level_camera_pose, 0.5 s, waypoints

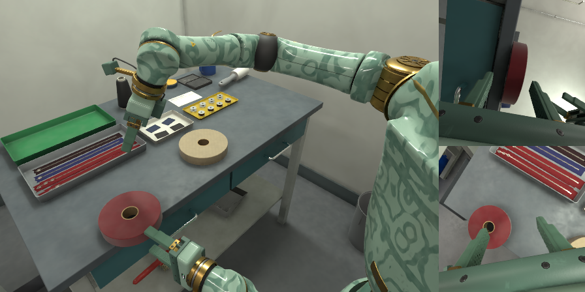R -204 363 520, -43 90 -1, -1 0 100, 78. L -151 546 362, -83 -1 55, 1 -100 0, 60. Camera 556, 0 61 80, 100 0 0
R449591380457590499499500600078 L462637340417499555501400500060

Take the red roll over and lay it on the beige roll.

L457637344417499555501400500021
